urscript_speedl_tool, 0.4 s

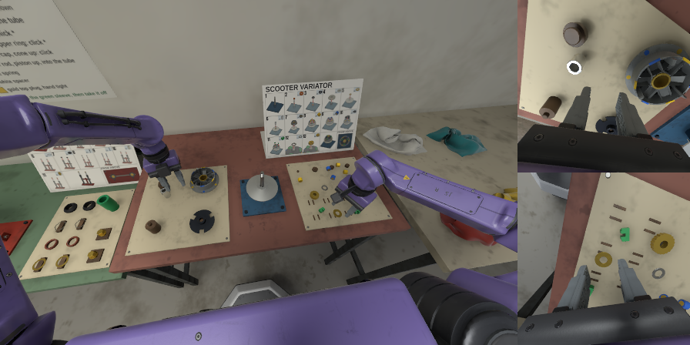R 286 555 275, -1 100 0, -61 0 80, 44. L -295 524 349, 7 99 -15, 91 0 42, 40. Base. Head -9 53. Camera 605, 0 79 61, 100 0 0

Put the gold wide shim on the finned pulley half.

speedl(in_tool([0.000, 0.000, 0.000, 0.00, 0.00, 0.00]), a=5) # right
rq_move(136) # right
speedl(in_tool([0.032, -0.099, -0.003, 0.03, 0.24, 0.51]), a=5) # left
rq_move(145) # left
set_base([0.000, 0.000, 0.000])
set_head([0.00, 0.00])
